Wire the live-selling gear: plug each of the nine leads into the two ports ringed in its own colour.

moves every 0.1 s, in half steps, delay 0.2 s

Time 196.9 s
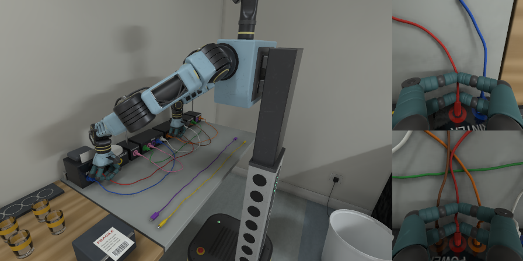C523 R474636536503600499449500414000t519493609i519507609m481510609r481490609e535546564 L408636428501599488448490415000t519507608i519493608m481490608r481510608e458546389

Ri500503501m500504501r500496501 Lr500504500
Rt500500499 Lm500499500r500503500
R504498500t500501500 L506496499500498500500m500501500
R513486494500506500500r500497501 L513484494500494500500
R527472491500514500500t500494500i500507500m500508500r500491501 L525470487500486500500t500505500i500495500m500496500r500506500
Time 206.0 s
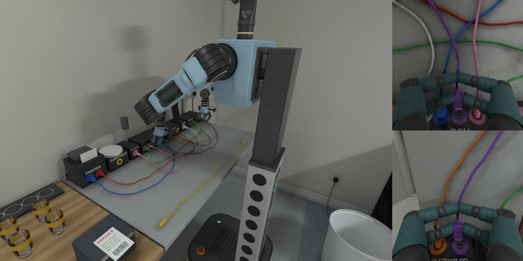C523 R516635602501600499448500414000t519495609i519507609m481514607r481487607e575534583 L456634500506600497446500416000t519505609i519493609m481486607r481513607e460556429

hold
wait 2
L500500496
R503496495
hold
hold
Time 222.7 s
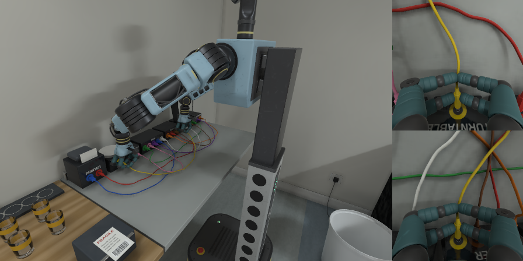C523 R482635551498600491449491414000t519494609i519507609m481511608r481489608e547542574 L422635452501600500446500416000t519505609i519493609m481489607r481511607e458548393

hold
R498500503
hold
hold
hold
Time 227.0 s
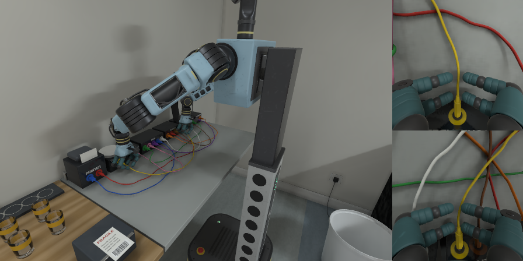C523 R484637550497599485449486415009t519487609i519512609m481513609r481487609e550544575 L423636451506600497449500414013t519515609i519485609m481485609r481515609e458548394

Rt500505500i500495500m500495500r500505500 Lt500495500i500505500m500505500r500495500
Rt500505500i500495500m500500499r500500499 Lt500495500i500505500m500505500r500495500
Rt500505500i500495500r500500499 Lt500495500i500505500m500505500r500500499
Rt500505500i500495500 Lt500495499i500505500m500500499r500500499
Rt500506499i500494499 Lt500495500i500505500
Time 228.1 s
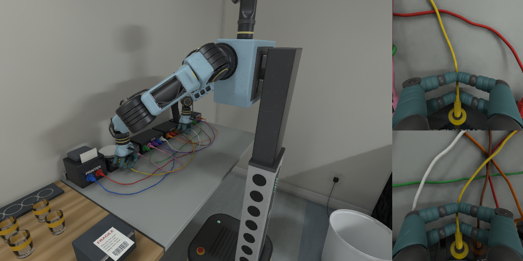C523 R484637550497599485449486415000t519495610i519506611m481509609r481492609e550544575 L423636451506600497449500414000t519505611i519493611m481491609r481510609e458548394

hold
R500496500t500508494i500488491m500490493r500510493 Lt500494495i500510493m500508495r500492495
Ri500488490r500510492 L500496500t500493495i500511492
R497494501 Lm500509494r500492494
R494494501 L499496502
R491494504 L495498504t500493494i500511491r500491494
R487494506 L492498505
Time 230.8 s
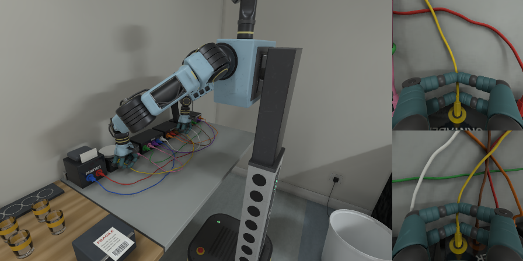C523 R482636550498599486449487415000t519496610i519506610m481509609r481492608e549544574 L423636451506600497449500414000t519504610i519494610m481492609r481509609e458548395

hold
hold
L504496498
L506496499
hold
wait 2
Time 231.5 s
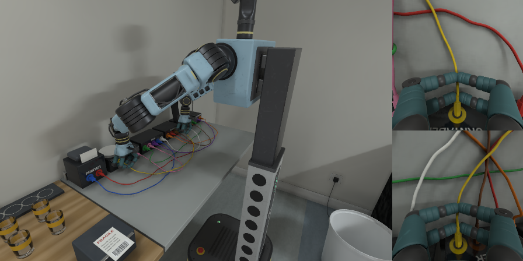C523 R483636550498599486449487415000t519496610i519506610m481509609r481492608e549544574 L423635451506600497449500414000t519504610i519494610m481492609r481509609e458548394

R503498499t500506494i500489491m500491494r500508494 Lt500494494i500511491m500509493r500492493
R503496499t500500497i500496495m500497497r500503497 L506494499t500500497i500504495m500503497r500497497
R510482495t500493499i500505498m500503500r500496500 L512480493t500507499i500495498m500497499r500503500
R524462489502500501500i500506499 L523460486i500494499m500497500
R545436481504498498500t500483500i500517500m500516500r500484500e531462529 L540434471t500517500i500483500m500484500r500515500e502460444
R566416475508498495500t500479505i500521505m500521505r500478505 L555416455t500521505i500479506m500479505r500521505
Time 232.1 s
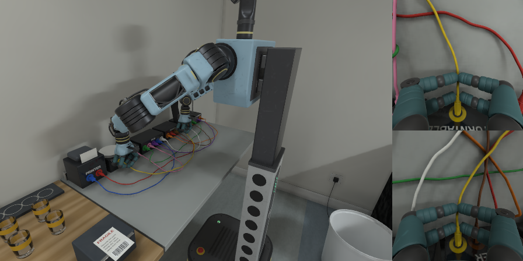C523 R483634550498599486449487415003t519490609i519509609m481511609r481489609e550543575 L424633450506600497449500414003t519510609i519491608m481489609r481511609e458547392

R582400472510498492500i500517505m500517505r500483505 L568402442m500483505r500517505
R593392469511500490500t500492504m500509504r500491504 L576394432
R596394469512500489500 L577396431
R592408471512500489500i500502501 L575408434
R572442477 L559442448
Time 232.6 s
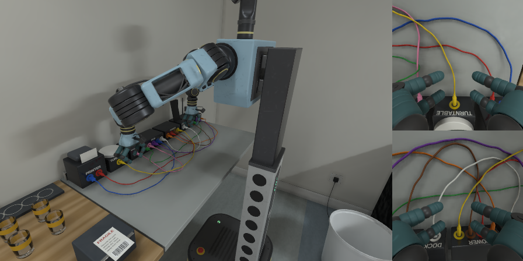C523 R498615545502600492449494414043t519470614i519529614m481530614r481470614e561533582 L436615440505600497449500414043t519530614i519471614m481470614r481530614e462534375

R550478485507498493500 L541478465
R527498491 L525500480
hold
R506502499 L505502496
hold
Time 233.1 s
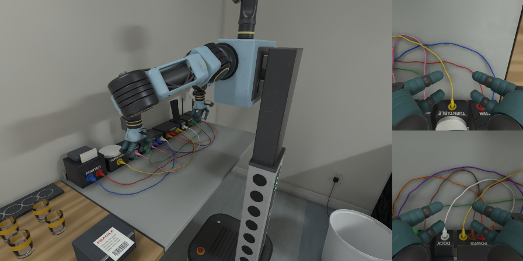C523 R508609542506600497449500414044t519470614i519530614m481530614r481470614e565530584 L444609433506600497449500414044t519530614i519470614m481470614r481530614e466527368

hold
hold
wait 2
L500500500
L499500502
hold
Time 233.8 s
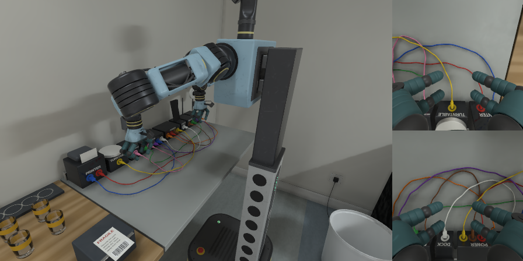C523 R508609542506600497449501414044t519470614i519530614m481530614r481470614e565530584 L444609433506600497449500414044t519530614i519470614m481470614r481530614e466527367

hold
hold
hold
hold
hold
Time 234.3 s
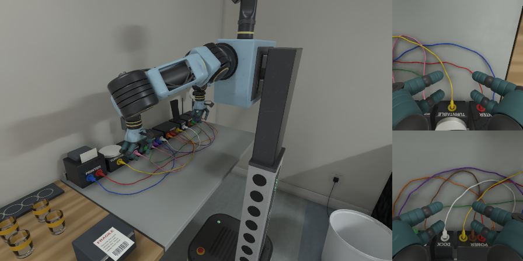C523 R508609542506600497449501414044t519470614i519530614m481530614r481470614e565530584 L444609433506600497449500414044t519530614i519470614m481470614r481530614e466527368

hold
hold
hold
hold
hold
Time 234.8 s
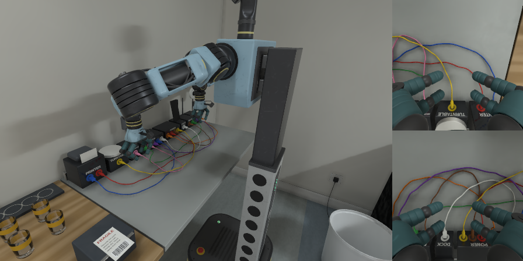C523 R508609542506600497449501414044t519470614i519530614m481530614r481470614e565530584 L444609433506600497449500414044t519530614i519470614m481470614r481530614e466527368

done
